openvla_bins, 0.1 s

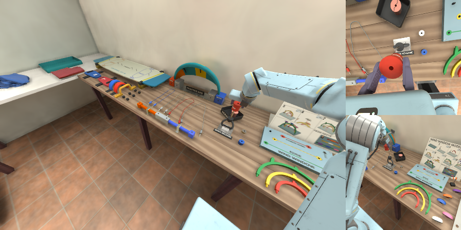R 376 -51 626, 22 44 87, 83 39 -40, 45. Base. Camera 1460, 0 -72 -69

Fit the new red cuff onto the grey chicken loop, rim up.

130 126 132 128 128 128 132 128 128 128
